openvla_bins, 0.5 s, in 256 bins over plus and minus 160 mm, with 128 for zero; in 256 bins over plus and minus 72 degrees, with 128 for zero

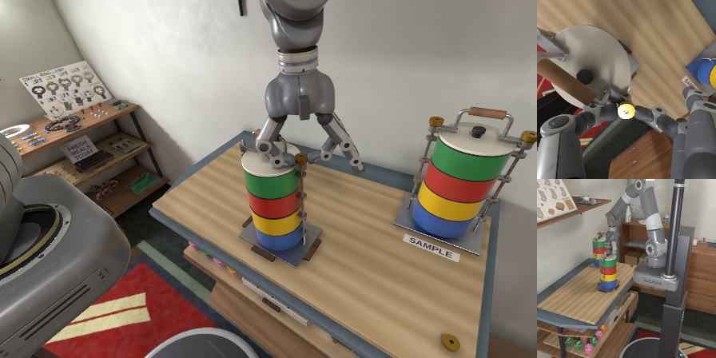R 65 -33 500, 11 78 62, 99 -11 -4, 22, tips 0 -24 158, 30 100 174, 0 21 159, -30 102 174. Base. Camera 582, -11 -78 -62

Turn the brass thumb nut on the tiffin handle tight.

128 128 128 128 128 128 40 128 123 130 128 128 128 128 134 130 128 129 128 128 128 128
